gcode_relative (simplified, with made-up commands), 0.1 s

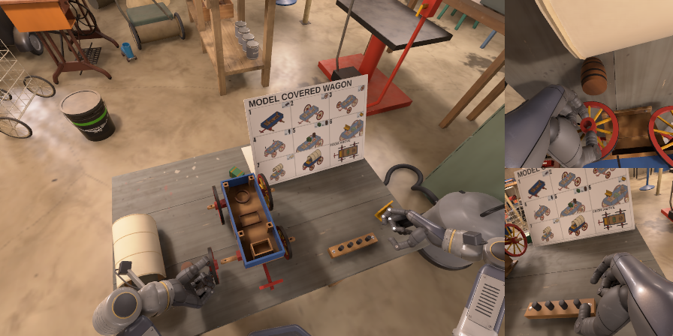R 400 -293 68, 6 76 -64, 100 -9 -1, 20, tips 17 22 107, 17 71 108, 7 43 75, -10 40 66, -22 39 59. L 386 182 65, 53 -84 -11, 26 4 97, 10, tips 17 -29 107, 18 -63 108, 6 -45 63, -10 -43 56, -22 -42 51. Base. Camera 204 122 731, 57 -10 -81, -16 -99 2

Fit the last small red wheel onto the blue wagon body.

T1 G91 G1 X0.0 Y0.0 Z0.0 A0.0 B0.0 C0.0 S20.4
T2 G91 G1 X0.0 Y-0.9 Z0.6 A-0.7 B0.2 C0.0 S0.0
